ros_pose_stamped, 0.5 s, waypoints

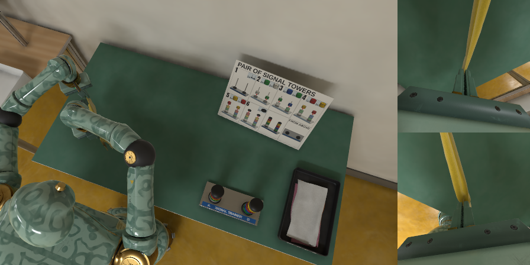R 430 119 1004, 1 -1 -100, 71 -71 2, 2. L 575 261 1001, 0 0 -100, -71 71 0, 2. Base. Camera 227 -391 2005, 33 12 -94, 34 -94 0
right_pose: {position: {x: 0.4297, y: 0.1186, z: 1.0040}, orientation: {x: 0.924, y: 0.382, z: 0.003, w: 0.008}}
right_gripper: {position: 0.0023}
left_pose: {position: {x: 0.5753, y: 0.2607, z: 1.0007}, orientation: {x: 0.382, y: -0.924, z: 0.001, w: 0.002}}
left_gripper: {position: 0.0023}
base: {forward: 0.0000, left: 0.0000, turn_left: 0.000}

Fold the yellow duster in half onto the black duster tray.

right_pose: {position: {x: 0.4295, y: 0.1179, z: 1.0041}, orientation: {x: 0.924, y: 0.382, z: 0.002, w: 0.008}}
right_gripper: {position: 0.0044}
left_pose: {position: {x: 0.5756, y: 0.2603, z: 1.0009}, orientation: {x: 0.382, y: -0.924, z: 0.000, w: 0.001}}
left_gripper: {position: 0.0029}
base: {forward: 0.0133, left: -0.1333, turn_left: -0.084}
